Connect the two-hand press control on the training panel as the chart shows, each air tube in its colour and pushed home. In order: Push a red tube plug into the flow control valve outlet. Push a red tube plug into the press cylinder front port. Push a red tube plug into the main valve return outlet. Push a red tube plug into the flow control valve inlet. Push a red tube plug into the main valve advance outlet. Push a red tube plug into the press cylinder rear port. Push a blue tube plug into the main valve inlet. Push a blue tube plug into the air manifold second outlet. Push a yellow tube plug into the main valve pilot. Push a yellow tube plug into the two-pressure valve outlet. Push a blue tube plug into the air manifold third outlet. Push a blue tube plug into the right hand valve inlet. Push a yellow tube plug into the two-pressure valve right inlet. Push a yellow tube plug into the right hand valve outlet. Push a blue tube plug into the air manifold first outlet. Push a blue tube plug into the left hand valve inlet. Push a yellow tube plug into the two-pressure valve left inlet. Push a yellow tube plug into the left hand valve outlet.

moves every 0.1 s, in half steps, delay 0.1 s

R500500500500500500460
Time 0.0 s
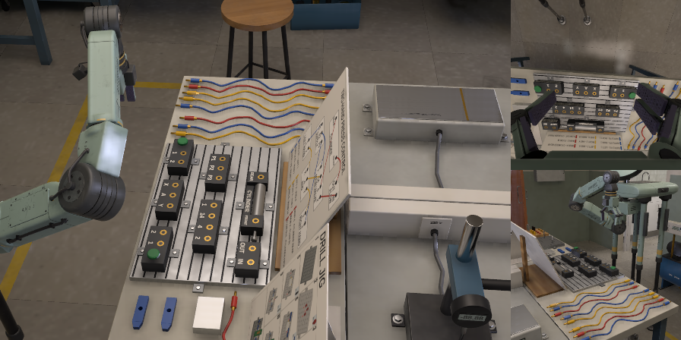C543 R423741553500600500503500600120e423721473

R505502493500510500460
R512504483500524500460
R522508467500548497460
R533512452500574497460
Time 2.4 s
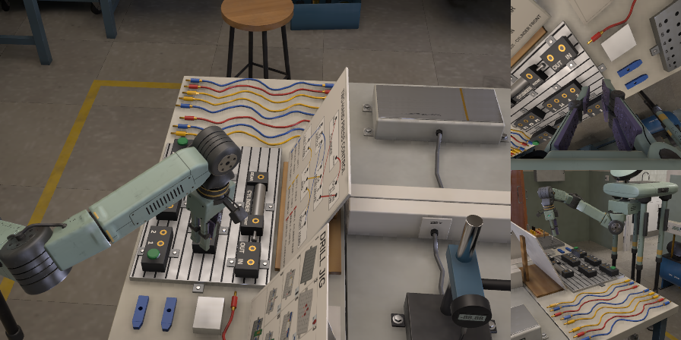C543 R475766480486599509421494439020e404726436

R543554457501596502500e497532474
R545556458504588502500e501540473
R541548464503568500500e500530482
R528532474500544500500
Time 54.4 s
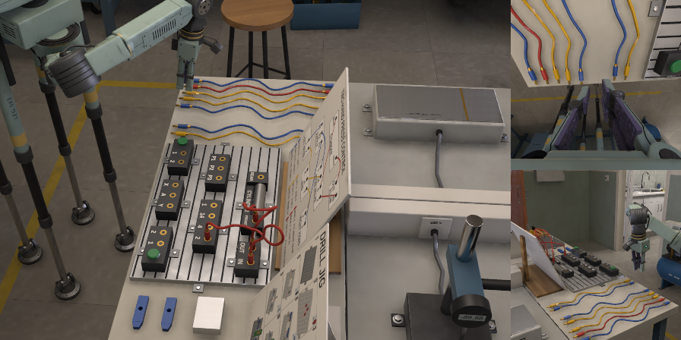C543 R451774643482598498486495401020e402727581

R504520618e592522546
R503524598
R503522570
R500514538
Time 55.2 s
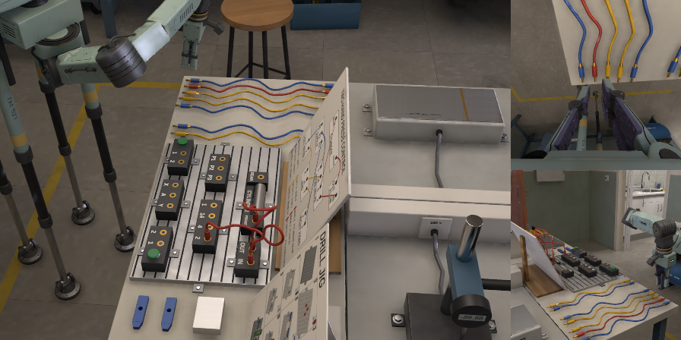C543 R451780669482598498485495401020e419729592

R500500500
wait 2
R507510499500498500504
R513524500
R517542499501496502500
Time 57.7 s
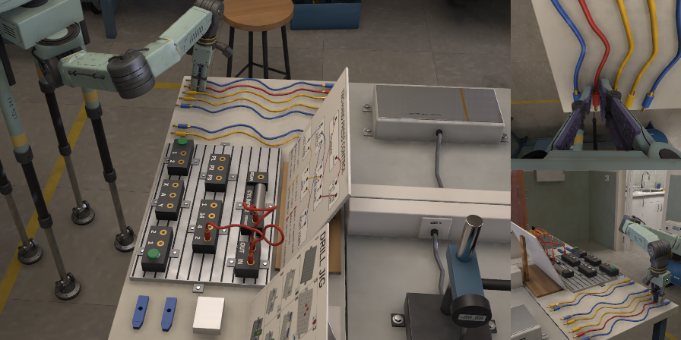C543 R456799668482598497490495401012e424738591

hold
R500496500
R500486500
R499464496
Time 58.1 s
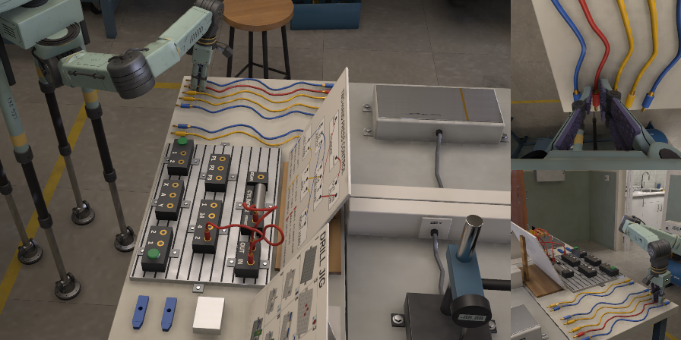C543 R456799668481598497490495401012e423737591

R497442487
R493424469e472480484
R488416448501500502500e456480471
R482422424e439482460
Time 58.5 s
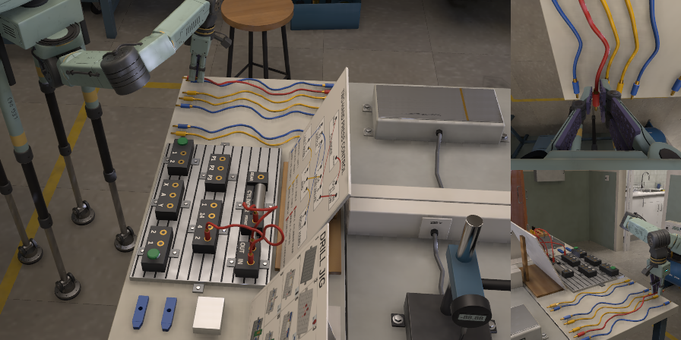C543 R455785664482598497490495401012e417732588

R478440407500500497500e427492451
R474460389498498491500
R472480381497498484500
R474490377497500474500
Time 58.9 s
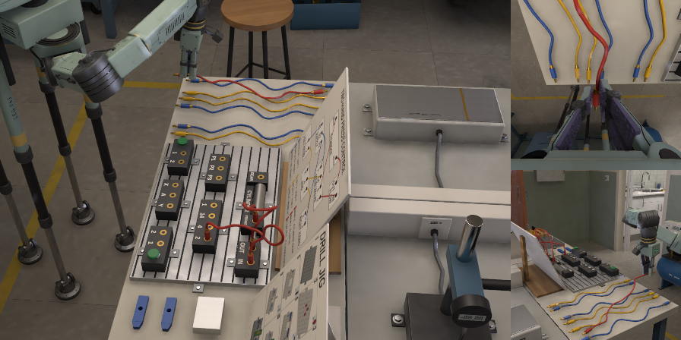C543 R450774642487599498490496401012e397733575

R477494377497500464500e349524445
R478496376496498457500e338534457
R480494374495498455500e335546469
R490494377496500457500e345552484
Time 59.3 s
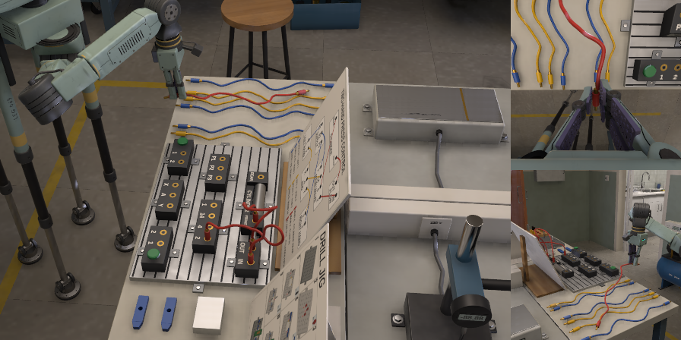C543 R445772615515599496490498400012e364742565

R496494372495500455500e363576493
R500496373495500455500e386598500
R504496373496500454500e403612507
R507494376496500454500
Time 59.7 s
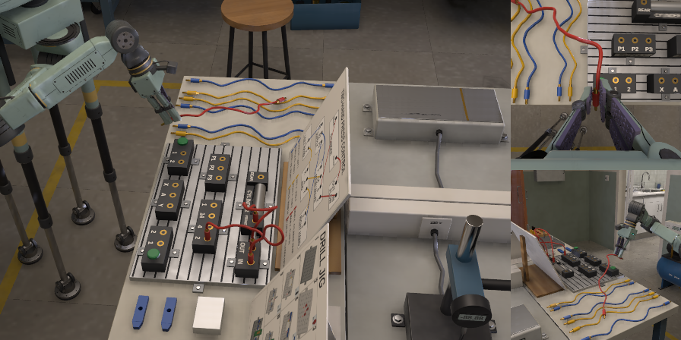C543 R445771588546588494490498401012e338761565

R506494371495500453500
R509496372496500454500
R507496370496500454500
R508496374496500454500
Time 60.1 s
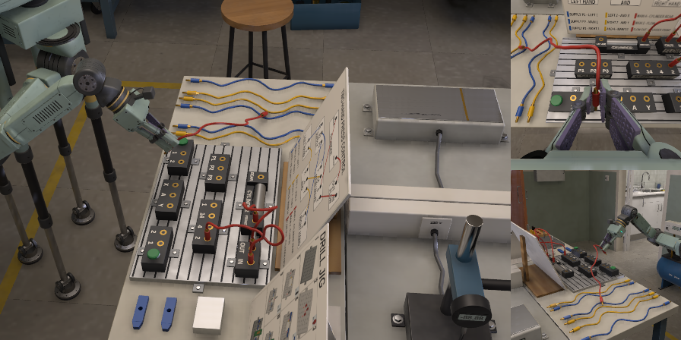C543 R446770560573568492491499400012e328785570

R507496373495502453500
R511498375496502454500
R518500380497500456500
R537508390498500460500
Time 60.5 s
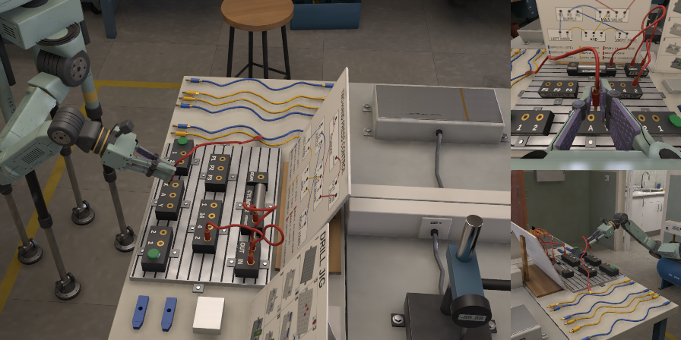C543 R448769533591540491490499400012e332803574

R564522414499502470500
R580534443499502480500
R581544470
R566540490
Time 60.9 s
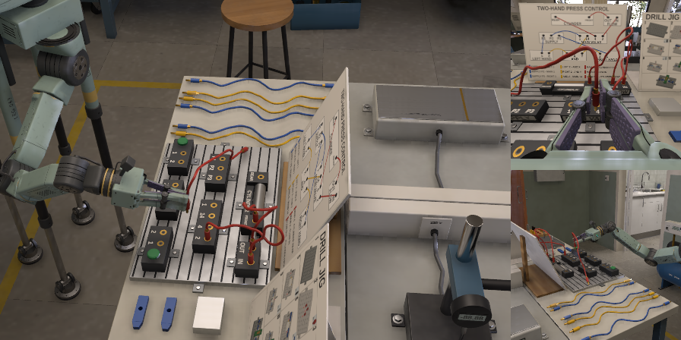C543 R460774516597521491490500400012e345810573

R544530500
R523518502
hold
hold
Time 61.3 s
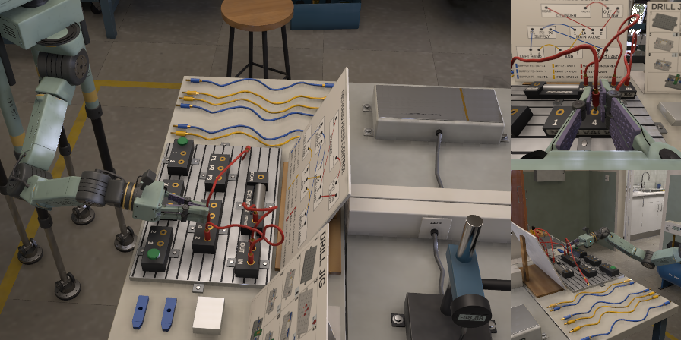C543 R468779515597521490490500401012e348811573

hold
R501500502502500499500
hold
hold
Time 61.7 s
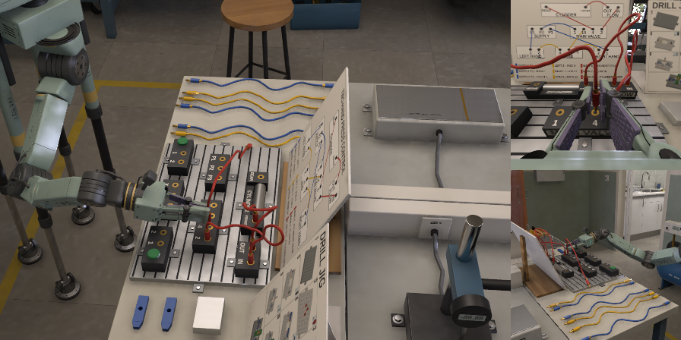C543 R468779516597520490490500401012e348811573

hold
hold
R500508500499500498500
R501518502499500496500
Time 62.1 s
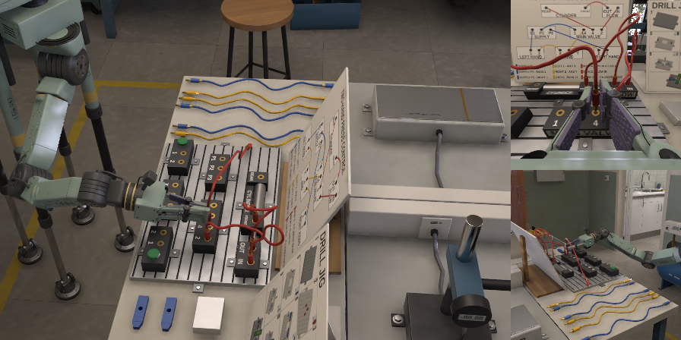C543 R468779516597520490490500401012e348812573

R503524500
R502528499
R502530499
R503536500
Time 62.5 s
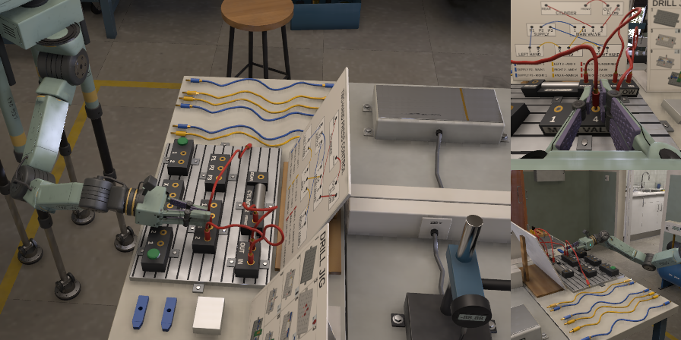C543 R468784516598518490490500401012e349816576

R503530500
R504524499
R503510500
R502504499
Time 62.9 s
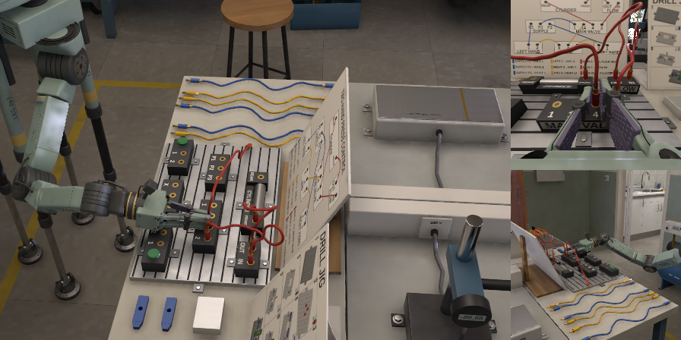C543 R468785516598517490490500401012e349817576

R500502500
hold
hold
hold
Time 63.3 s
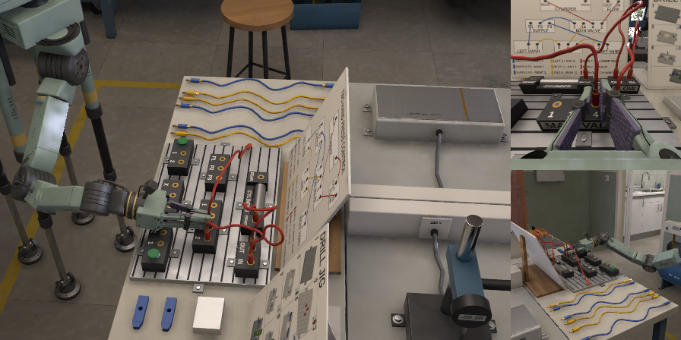C543 R468785516598518490490500401012e349816576

R500502500500500503510
R500502500500500503508
hold
hold
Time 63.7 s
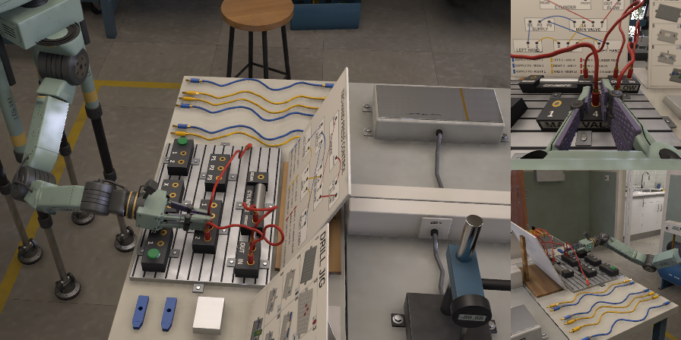C543 R468786516598519490490500401020e348816576

hold
R496496501
R487490500
R467478504
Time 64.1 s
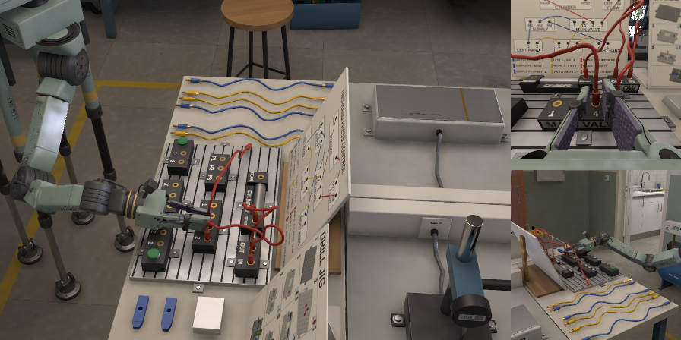C543 R467785516598519490490500401020e348815576

R448464509501500502500
R437454518503502513500
R438452532504504530500
R461462550507516543500
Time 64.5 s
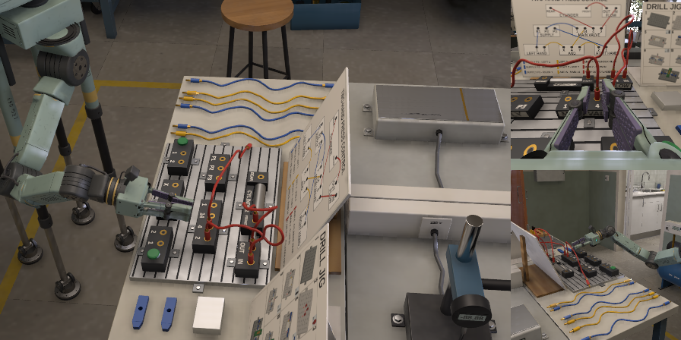C543 R454776520595529488488500401020e338808574

R486474565512530552500e468388464
R514490577517544556500e501372458
R528498578520554553500
R533500582524558548500
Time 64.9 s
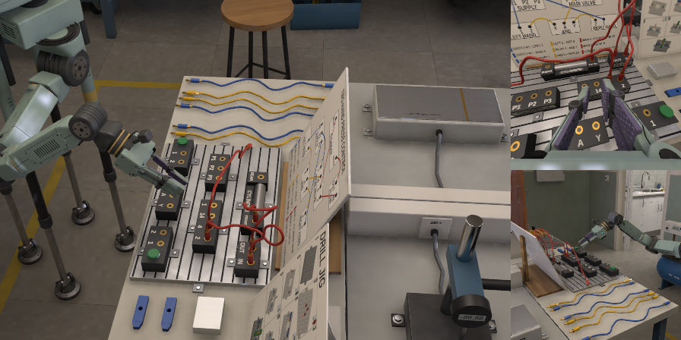C543 R455773535569565468458501409020e337782566

R534500583530560543500
R534500583534560539500
R537498589539562538500e626366503
R536500592543560534500e613356524
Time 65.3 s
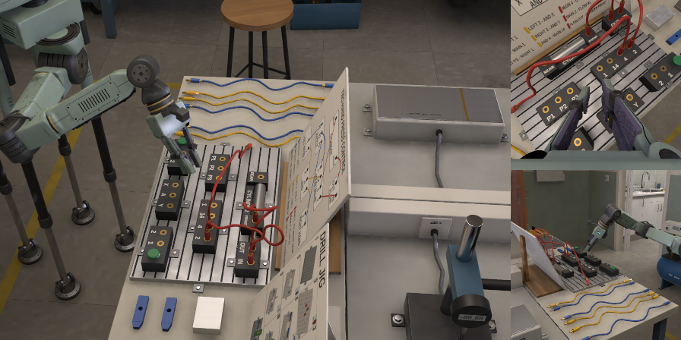C543 R462773553530589465422501438020e362754562

R534496589547560529500e600386534
R537496586548562520500e598444528
R544498585547562513500
R554500585539564507500
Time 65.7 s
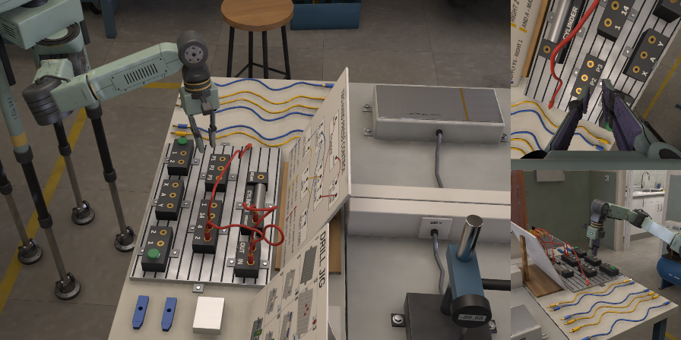C543 R470772572503600491402501480020e383738568

R567500582528568503500
R579504580514570501500
R585510573506564501500
R572510557502546499500
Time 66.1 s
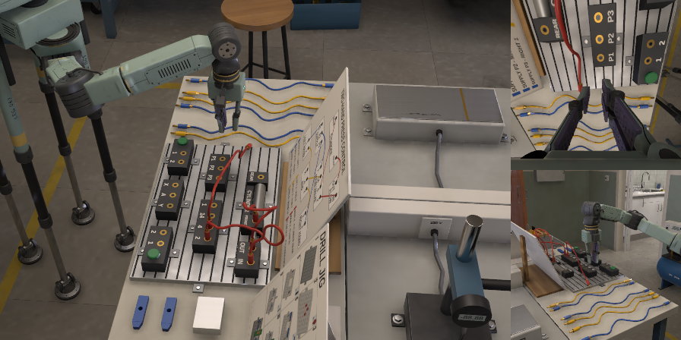C543 R487773589500600503404499530020e400737575

R552508538500526497500
R529506520499512498500
R511502507499504498500
hold
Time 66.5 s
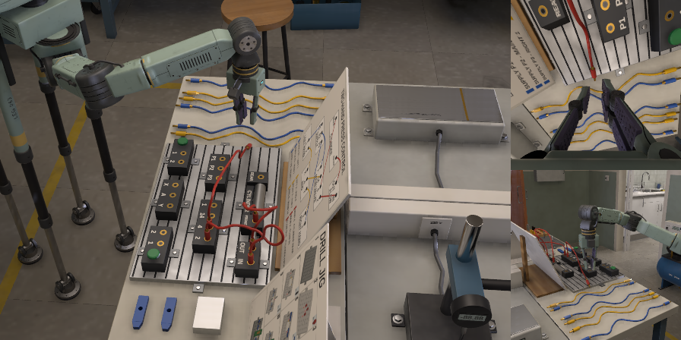C543 R494774595501600503409499542020e407736579

R499500498
hold
hold
hold
R499510493498494501508
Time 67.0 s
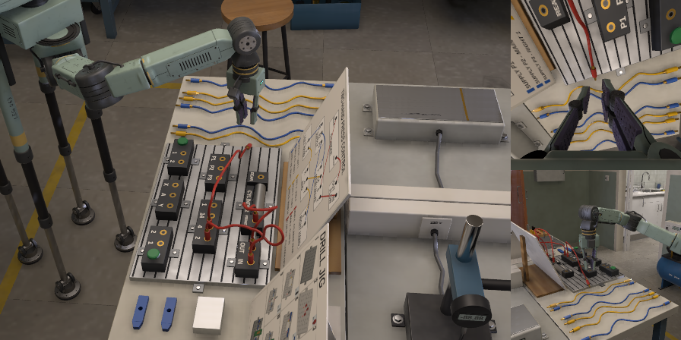C543 R494774595501600503409500542020e407736579

R499524486496488501500
R498542478494484502500
R495554475493482504500
R496558480494484502500
